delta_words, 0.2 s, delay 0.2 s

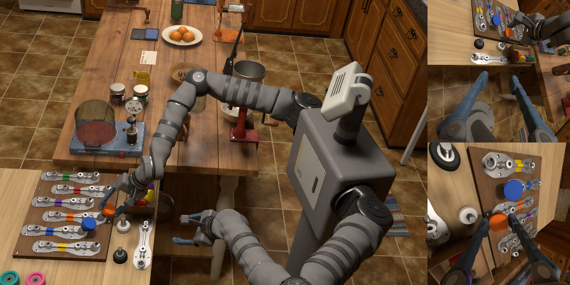R -243 1327 1174, -57 82 0, -82 -57 -4, 46. L 9 1224 1010, -52 70 48, 27 -40 87, 53. Camera 1346, 6 65 76, 100 -9 0

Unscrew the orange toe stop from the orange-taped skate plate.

R right 1 up 3 tipnear 15 cw 21 open 15 L right 0
